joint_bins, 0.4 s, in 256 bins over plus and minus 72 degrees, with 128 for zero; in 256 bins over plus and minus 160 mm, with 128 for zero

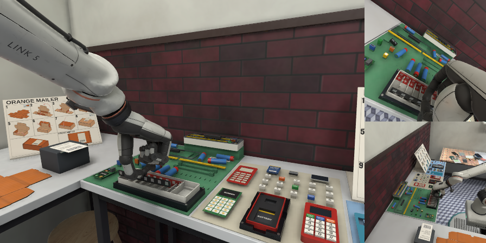R joints -19 -16 129 -36 42 31, 509 119 49, 0 0 -100, 99 -10 0, 0, tips 24 57 155, 26 76 157, 10 64 89, -15 61 79, -31 59 72. Torso joints 291. Base. Camera 97 -271 309, 83 53 -20, 53 -85 -3

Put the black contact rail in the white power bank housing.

126 129 130 124 126 136 0 128 128 128 128 128 128 128 128 128 128 128 128 128 128 128 128 128 128 128
